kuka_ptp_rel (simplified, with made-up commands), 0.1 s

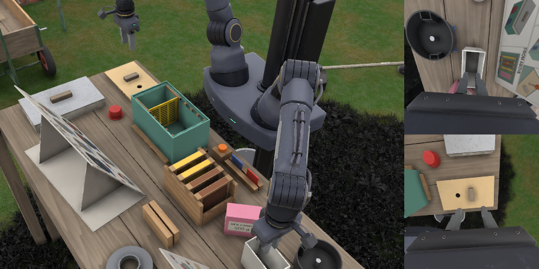R joints -15 11 -29 100 -15 67 -14, 408 -337 183, 0 0 -100, 10 -99 0, 45. L joints 26 37 -28 53 3 78 44, 453 599 147, 0 -1 -100, 100 1 0, 16. Torso joints 501. Base. Camera 903 936 1049, -40 -59 -71, -85 52 4

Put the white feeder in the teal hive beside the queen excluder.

L: PTP_REL {A1 0.04, A2 0.11, A3 0.03, A4 0.17, A5 0.03, A6 -0.28, A7 0.00}
